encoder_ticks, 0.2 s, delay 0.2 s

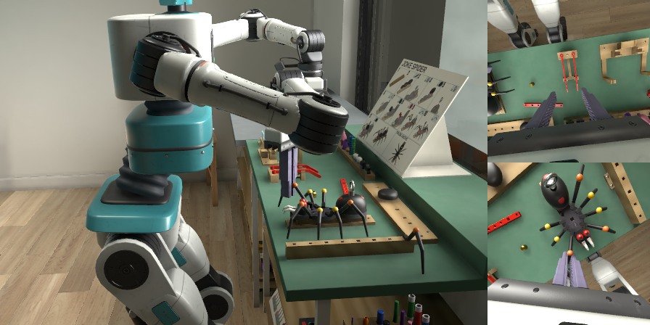R joints 71 26 -86 123 -106 95 137, 314 -60 64, 0 0 -100, -66 -75 0, 6. L joints 100 47 -102 115 -85 83 -113, 410 192 136, 0 0 -100, -2 100 0, 64. Torso joints 327. Base. Camera 161 -1146 497, 4 95 -31, 100 -5 -2
2858,2346,1071,3443,837,3132,3602,6,3191,2588,889,3353,1077,2998,766,64,327,0,0,2048

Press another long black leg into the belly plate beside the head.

2848,2348,1061,3438,822,3124,3598,0,3191,2588,889,3353,1077,2998,766,64,327,0,0,2048
